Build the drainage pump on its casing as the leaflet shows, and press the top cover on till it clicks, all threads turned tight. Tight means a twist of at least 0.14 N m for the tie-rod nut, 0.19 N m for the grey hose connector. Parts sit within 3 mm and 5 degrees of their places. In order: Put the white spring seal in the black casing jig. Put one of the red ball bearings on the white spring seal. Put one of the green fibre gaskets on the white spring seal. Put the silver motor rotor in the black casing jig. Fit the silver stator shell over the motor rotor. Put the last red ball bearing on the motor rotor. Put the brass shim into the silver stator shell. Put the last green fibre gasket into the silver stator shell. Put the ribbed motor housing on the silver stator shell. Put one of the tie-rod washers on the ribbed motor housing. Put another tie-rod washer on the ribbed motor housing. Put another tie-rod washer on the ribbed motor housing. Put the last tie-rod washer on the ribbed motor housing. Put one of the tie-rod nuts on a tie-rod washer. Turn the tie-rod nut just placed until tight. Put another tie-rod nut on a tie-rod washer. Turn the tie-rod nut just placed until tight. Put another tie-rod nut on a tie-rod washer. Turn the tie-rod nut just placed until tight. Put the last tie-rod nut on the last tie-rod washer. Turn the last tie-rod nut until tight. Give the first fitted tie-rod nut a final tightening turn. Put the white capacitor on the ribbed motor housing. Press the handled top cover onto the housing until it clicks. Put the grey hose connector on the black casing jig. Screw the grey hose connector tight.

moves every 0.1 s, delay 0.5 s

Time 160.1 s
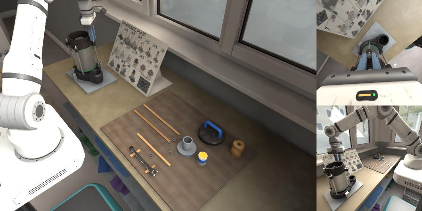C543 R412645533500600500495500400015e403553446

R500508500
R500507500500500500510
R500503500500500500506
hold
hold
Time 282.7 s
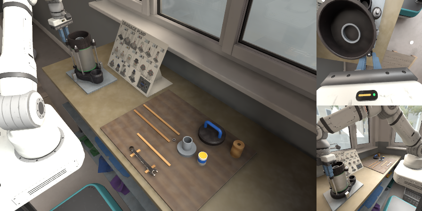C543 R374647536500600500456500410018e386557449

R499499501500532500500
R499500502500553500500
R500500502500557501500
R500499502500556501500
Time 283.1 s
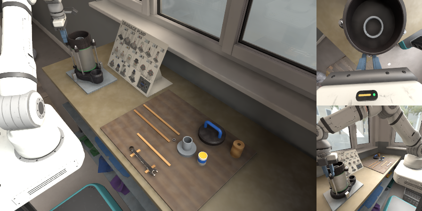C543 R374647535500600500535500406018e386556448

R500499502500548500510
R500499501500510500505
R499499499500468500500
R500500498500448500500
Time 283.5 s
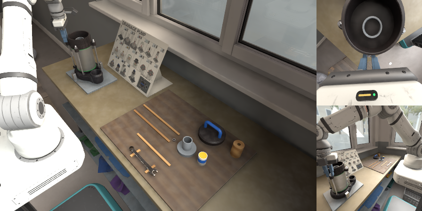C543 R374647535500600500491500400013e386557449

R500500497501444500500
R500500497501444499500
R500500498500451499492
R500500500500490500500
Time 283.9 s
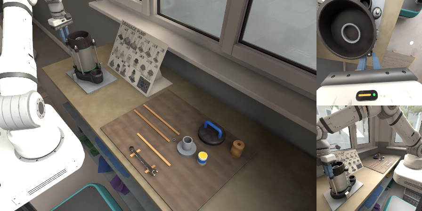C543 R374647536500600500456500410022e386557449

R500500501500532501500
R500500502500552501500
R500500503500556500496
R501500502500557500500
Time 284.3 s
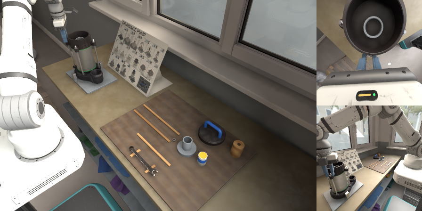C543 R374647535500600500535500406014e385556448

R501500502500549501510
R500500500500510500505
R500500499500468500500
R499500498500447500500
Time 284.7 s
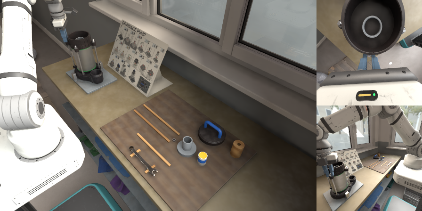C543 R374647535500600500502500400013e386556448

R500499498500444499500
R500499497501444499500
R500500497500451500492
R500500499500490500500
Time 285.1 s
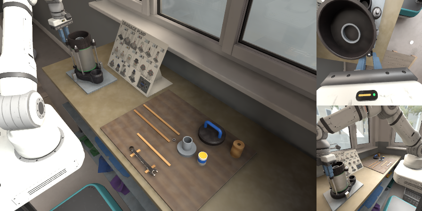C543 R374647536500600500449500414022e386557449

R500500501500532500500
R500500502500552500500
R500500503500556501496
R501500502500557501500
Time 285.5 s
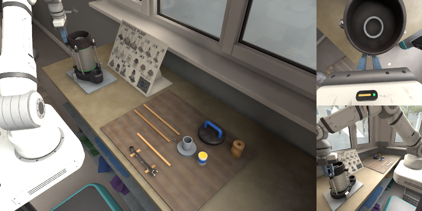C543 R374647535500600500535500406014e386556448

R501500502500549501510
R500500501500510500505
R500500499500468500500
R500500498500447499500
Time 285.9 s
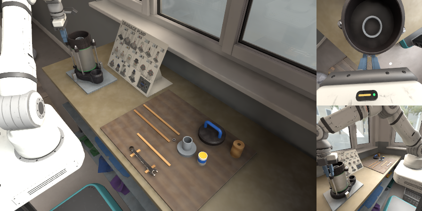C543 R374647535500600500502500400013e385556448

R500499497500444499500
R499499497500444500500
R500500498500451500492
R500500500500490500500
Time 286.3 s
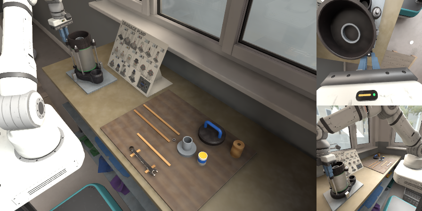C543 R374647536500600500455500410017e386557449

R500500501500532500500
R500500502500552500500
R500500503500556500496
R501500502500556501500
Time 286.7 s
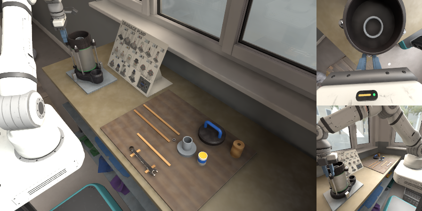C543 R374647535500600500535500406014e386556448

R501500502500549501510
R500500501500510500505
R500500499501468499500
R499500497501448499500
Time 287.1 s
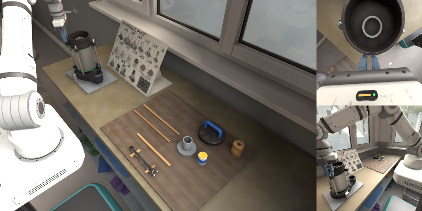C543 R374647535500600500502500400013e385556449

R499499497500444500500
R500499498500443500500
R501500498500451500492
R500500499500490500500
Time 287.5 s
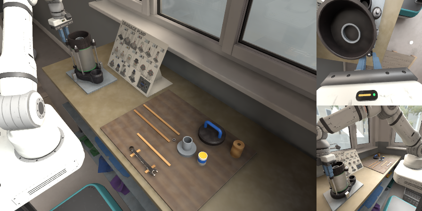C543 R374647536500600500449500414022e386557449

R500500501500532500500
R500500502500552500500
R500500502499556500496
R501500502500557501500
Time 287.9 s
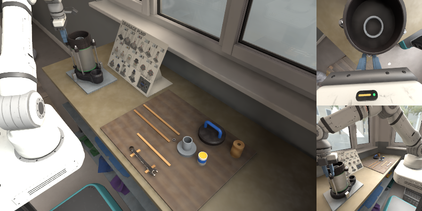C543 R374647535500600500535500406014e386556448

R501499502500549501510
R500499501500510500505
R499500499500471499500
R499500498500464500500
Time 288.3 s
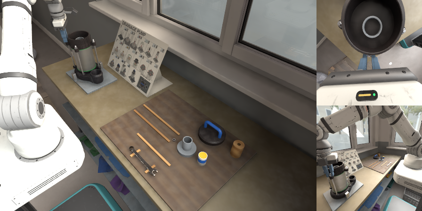C543 R374647535500600500503500400013e385556448

R500500499500473500500
R501500499500480500500
R500500499500481500500
R499499499501482500500
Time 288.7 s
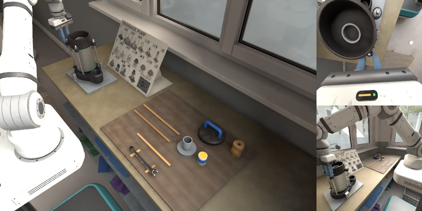C543 R374647536500600500449500414023e386557449

R500499499501480500500
R500500498500470500500
R500500498500463499500
R500500499500474499500
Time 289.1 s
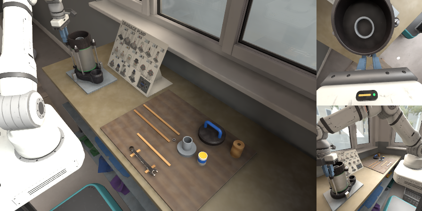C543 R374647535500600500491500400018e386557449

R500499500500490500500
hold
hold
R500500500500500500489
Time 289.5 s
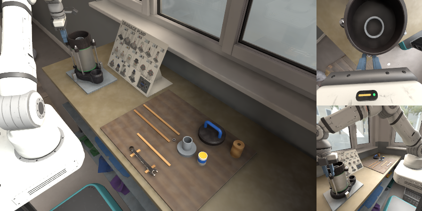C543 R374647535500600500533500405018e386556448

hold
hold
hold
R500500500500501500500
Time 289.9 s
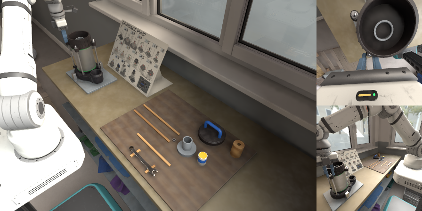C543 R374647535500600500547500412018e386556448

R500500500500504500500
R500500500500507500500
R500500500500498500500
hold
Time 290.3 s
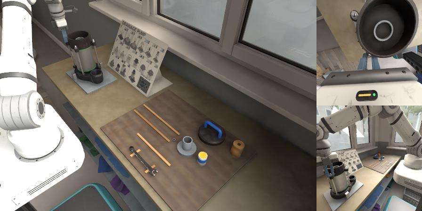C543 R374647535500600500548500412013e386556448

hold
hold
hold
R499500500500505500500
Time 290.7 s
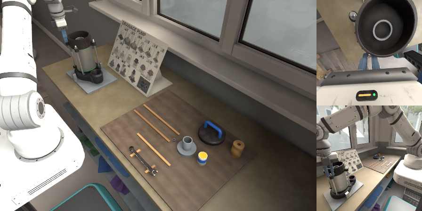C543 R374647535500600500543500410013e386556448

R499500501500509500500
R499500501500511500500
R499500501500511500500
hold
hold
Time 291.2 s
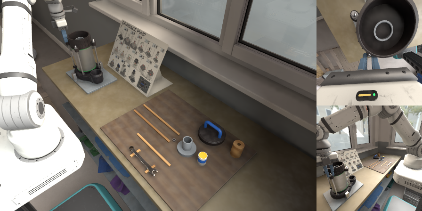C543 R374647535500600500547500412012e386556448

hold
R499500500501502501510
R499500500501501501505
R499500500500501500500
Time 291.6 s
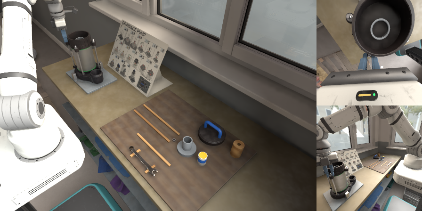C543 R374647535500600500535500406012e385556448

hold
hold
hold
hold
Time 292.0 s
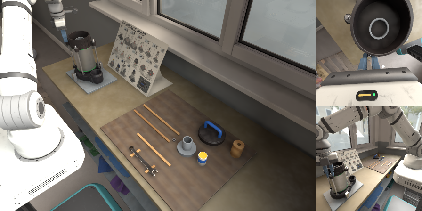C543 R374647535500600500533500406013e386556448

hold
hold
R500491500
R500481500500500500505
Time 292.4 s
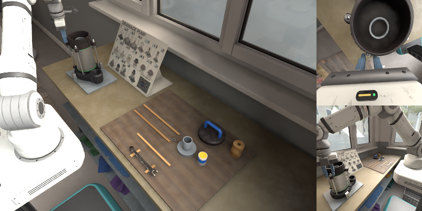C543 R374647535500600500533500406017e385556448

R502470498
R505466495500499500500
R517471485500498500500
R530482473500496500500
R542493462500495500500
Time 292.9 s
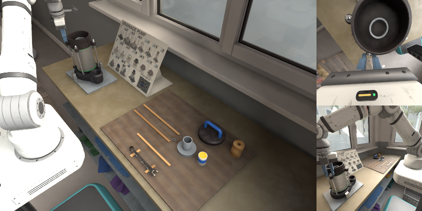C543 R374645535500600500533500405017e385556448

R548502456500494500500
R551509455500494500500
R551513455500494499500
R551516455499494499500
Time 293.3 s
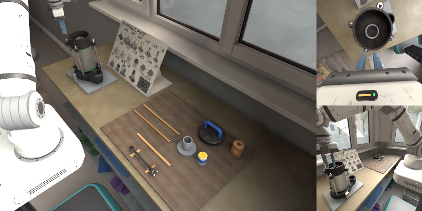C543 R381632529500600500536500407022e389546440

R550518455499493499500
R550519455499494500500
R550520456500494500500
R550520456500494499500
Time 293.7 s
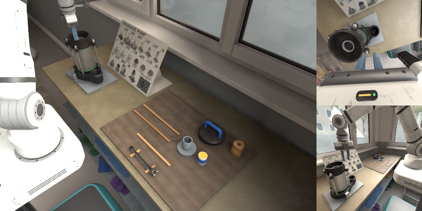C543 R402635509500600501544501410022e398535425

R549521456499494499500
R549522456499494499500
R549523457500494499500
R549523457500494499500
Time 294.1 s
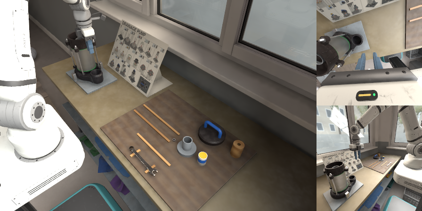C543 R423643490499600501552501415022e406530416

R549523457499494499500
R550524457499494499500
R550525457500494499500
R550525457500494499500
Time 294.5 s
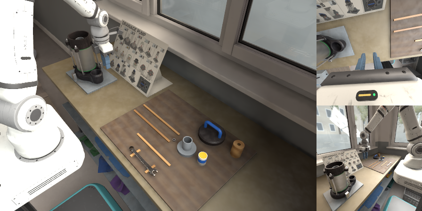C543 R442651473499600500559501419022e412529411

R549525457499494499500
R549526457499494499500
R550526457499494499500
R550526458500494499500
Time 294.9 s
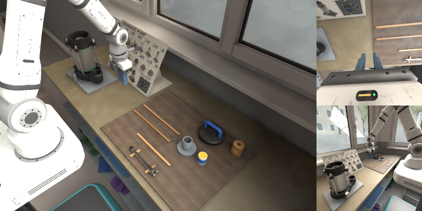C543 R462662454499600500566501425022e423531408

R549527458500494499500
R549528458499494499500
R549528458499495499500
R544525463499495499500
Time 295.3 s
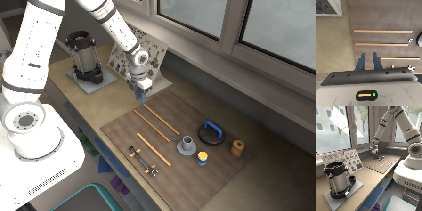C543 R483673435499600500573501431022e439536405

R536522469500496499500
R525516479500497499500
R516511488
R507505496
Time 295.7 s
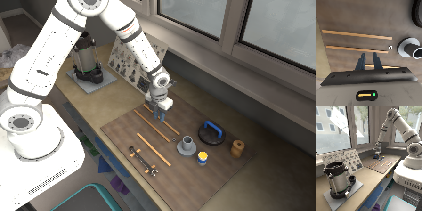C543 R503684417499600500578501438022e456544399

R502501499
hold
hold
R501506501
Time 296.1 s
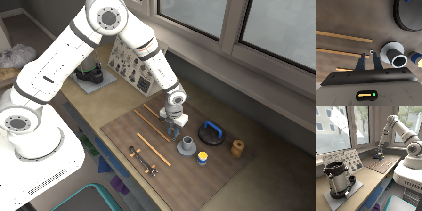C543 R517693405500600501582500442022e469555391

R502512502
R502516502499501501500
R501516501
R499513501
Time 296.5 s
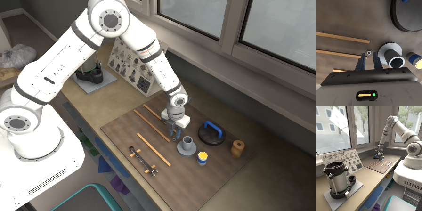C543 R517693404500600500582500442022e470555391

R499508500
R500504500
hold
hold
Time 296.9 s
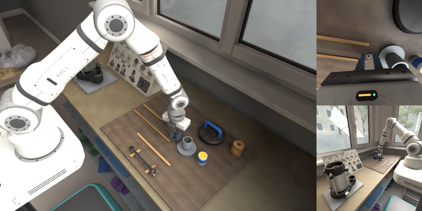C543 R518699405499600499581500442022e472558392

R500502500500500499487
hold
hold
R501503499500500500500
hold
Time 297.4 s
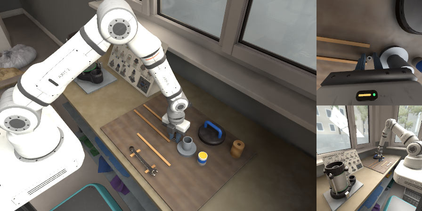C543 R518701405499600500581500441022e474561393

hold
R500502500500500500496
hold
hold
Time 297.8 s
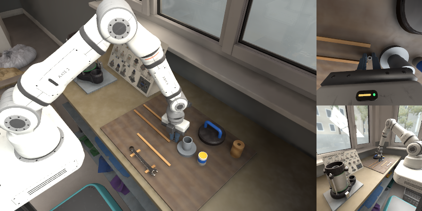C543 R517701405500600500581500442013e474561393

R500494501
R497484504
R487471515500502500500
R475464528500503500500
R467463540500504500500
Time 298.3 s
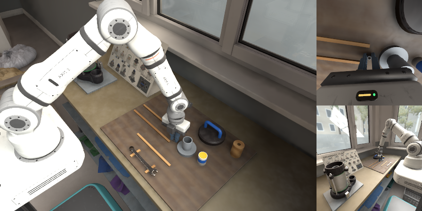C543 R518701405499600500581500441013e474561393

R463466546500505500500
R460469548500505501500
R459471549501505501500
R458473550501505501500
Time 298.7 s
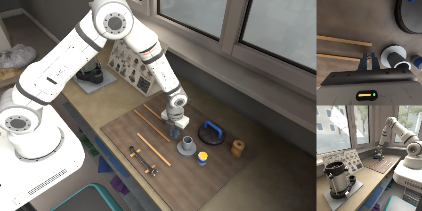C543 R514692410500600500580500440012e466552396

R458475551501505500500
R458476551500506501500
R458476551500506501500
R458477552501505501500
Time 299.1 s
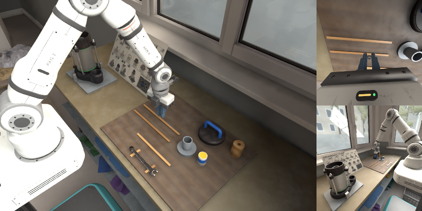C543 R498678429500600499576499435012e450542404

R458478553501505501500
R457479552501506501500
R457479552501506501500
R457479552500505501500
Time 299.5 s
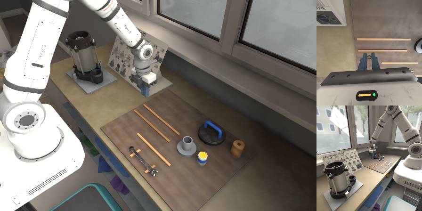C543 R481667451500600499570499428012e435537411

R457479553500505500500
R457480553501506500500
R457481552501506501500
R458481552500505501500
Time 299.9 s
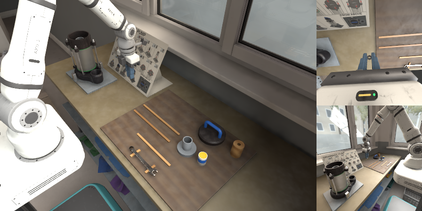C543 R463658473500600500564500423012e424535417

R458482552500505501500
R457483552501506501500
R459484549501506500500
R465486542501504500500
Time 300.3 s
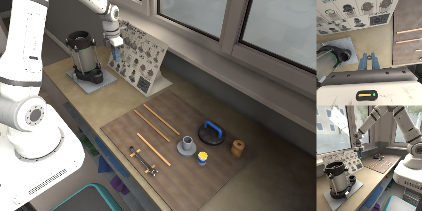C543 R447650493501600500558499418012e417537423

R472490534500503501500
R480493524500503501500
R487496516
R492498510
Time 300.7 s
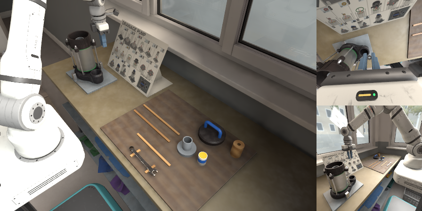C543 R428642515500600499551500414012e410543434

R495500506
hold
R500500500500501500500
hold
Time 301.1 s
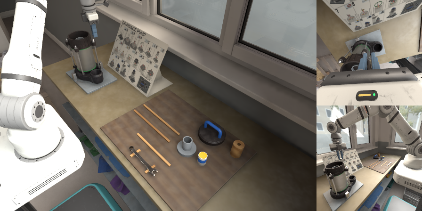C543 R416638531500600499546500411012e405550443

R500500500
R500501500
R499505500
R499510499
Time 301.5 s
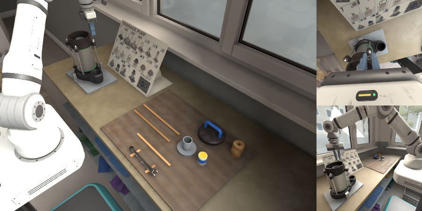C543 R413637534500600500545500411012e404552445

R499514499
R500515500
R500512500
R500507500
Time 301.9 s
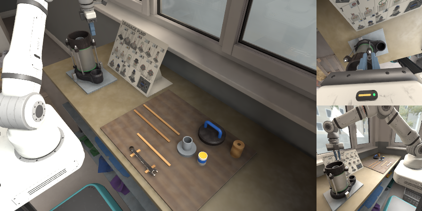C543 R413638534500600500545500411012e404552445

R500503500
hold
hold
hold
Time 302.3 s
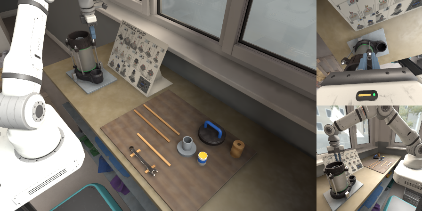C543 R413644534500600499545500411012e404554447

R500503500501494500500
R500505500500493500500
R500504499500515500500
R500502498500541500500
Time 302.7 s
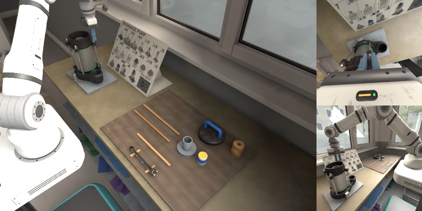C543 R413645534500600500545500411012e404554447

R500500498500554500500
R500500498500556500500
R499500498500556501500
R499500498500549501510
